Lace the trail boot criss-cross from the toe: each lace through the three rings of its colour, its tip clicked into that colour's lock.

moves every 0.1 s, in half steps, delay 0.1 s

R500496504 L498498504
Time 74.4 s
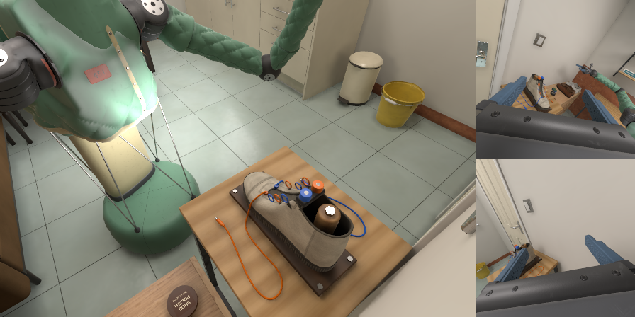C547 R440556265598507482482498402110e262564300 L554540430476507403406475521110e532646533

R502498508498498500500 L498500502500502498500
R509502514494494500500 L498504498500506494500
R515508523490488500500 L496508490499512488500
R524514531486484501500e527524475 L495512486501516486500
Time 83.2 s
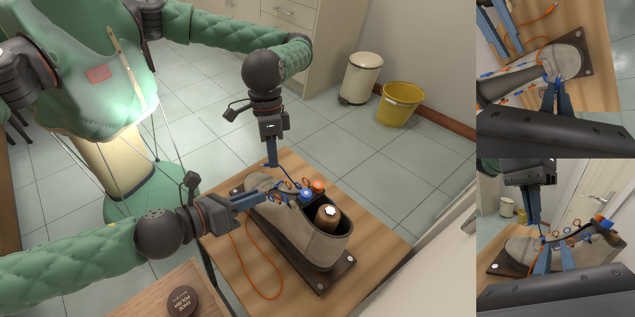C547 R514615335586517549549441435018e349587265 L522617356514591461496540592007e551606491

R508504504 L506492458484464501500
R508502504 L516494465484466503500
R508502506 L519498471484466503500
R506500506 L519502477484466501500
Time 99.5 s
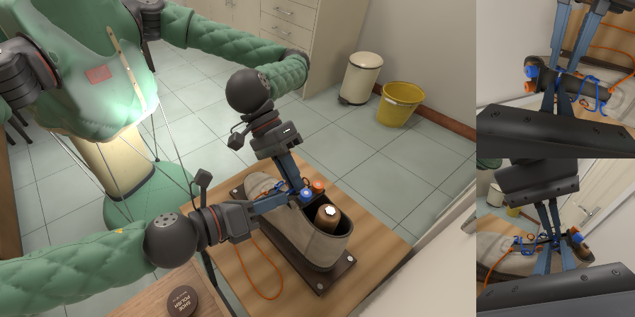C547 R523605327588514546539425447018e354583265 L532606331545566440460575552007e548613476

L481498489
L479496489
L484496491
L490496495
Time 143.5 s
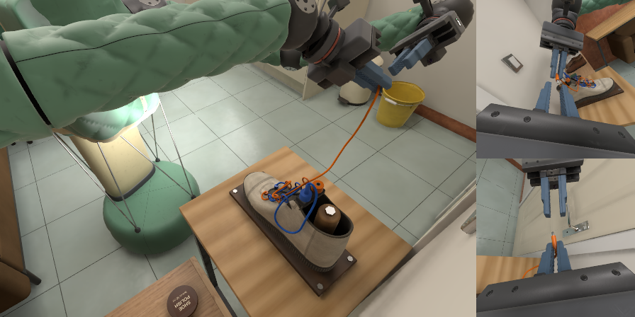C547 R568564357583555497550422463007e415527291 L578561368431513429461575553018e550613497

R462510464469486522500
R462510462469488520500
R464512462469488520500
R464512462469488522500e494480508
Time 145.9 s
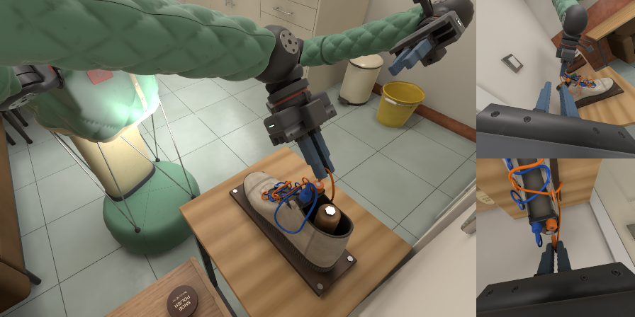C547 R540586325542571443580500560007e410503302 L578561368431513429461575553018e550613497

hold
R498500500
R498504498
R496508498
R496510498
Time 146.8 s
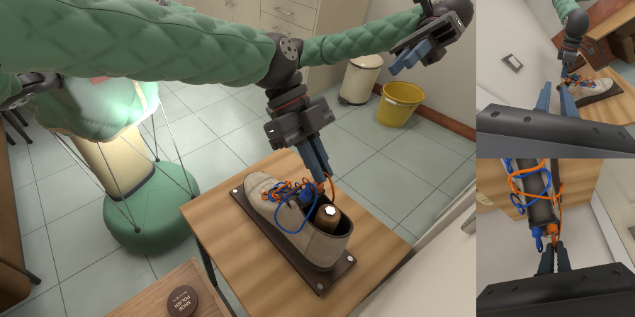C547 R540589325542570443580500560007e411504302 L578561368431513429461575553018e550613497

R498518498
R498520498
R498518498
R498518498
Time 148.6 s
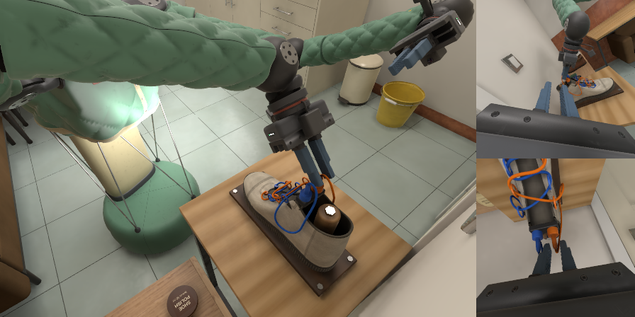C547 R540590325542571443580500560018e411505301 L578561368431513429461575553018e550613497

R494494504
R491486510
R481472521e502490508
R472456531e497480512
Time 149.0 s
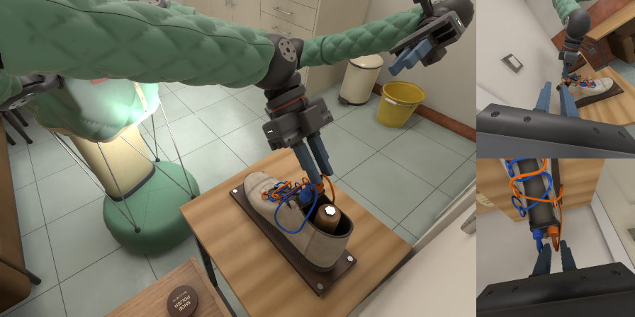C547 R539589326542571443580500560018e411505302 L578561368431513429461575553018e550613497

R464442544500500498540e491472514 L496496500500500500540
R461434552500500500540 L496496500500500498540
R459434552500500500540 L498496498502500498540
R462438548500500500540 L498498498502500500540
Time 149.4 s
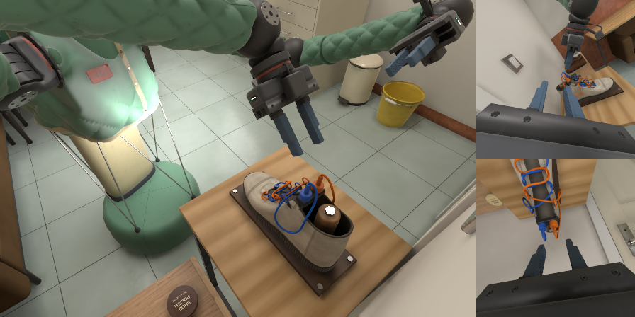C547 R532577335542570443580500560050e406497305 L578561368431514429461576553042e550613497

R466446540 L498498498500500500527
R474456531
R479468523 L496496500500500500500
R487480515
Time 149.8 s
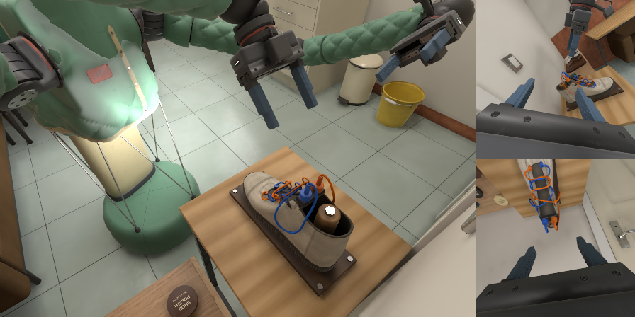C547 R526567343542570443580500560080e402491307 L578561368431514429461576553080e550612497

R492488508
hold
R496496500
hold
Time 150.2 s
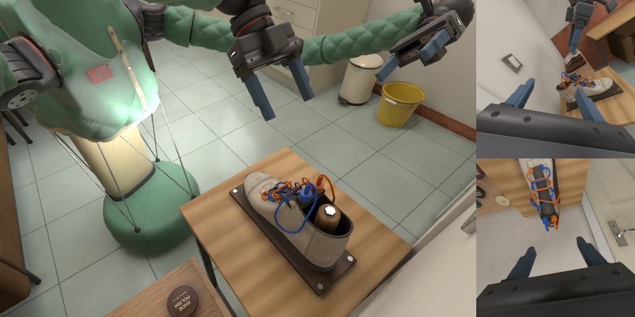C547 R525566345542570443580500560080e401490308 L578561368431514429461575553080e550612497

hold
hold
hold
hold
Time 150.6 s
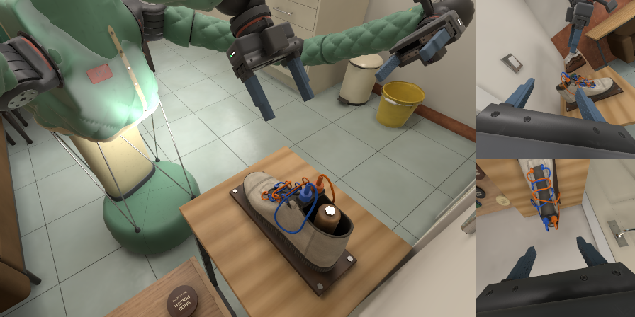C547 R525566345542570443580500560080e401490308 L578561368431514429461575553080e550612497

hold
hold
hold
hold
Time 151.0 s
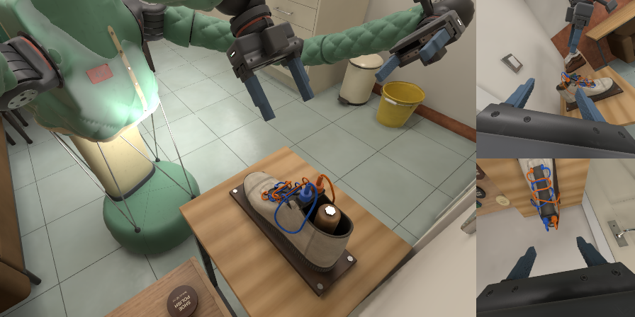C547 R525566345542570443580500560080e401490308 L578561368431514429461575553080e550612497

done
